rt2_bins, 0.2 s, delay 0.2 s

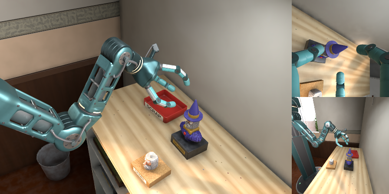R 592 190 237, 80 -16 -57, 11 -91 41, 71, tips 0 -44 152, 38 22 153, -38 22 153. Camera 408 -479 752, 10 78 -62, 99 -12 1

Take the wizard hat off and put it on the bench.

0 135 125 125 128 128 128 135 128 129 128 127 127 128 129 127 128
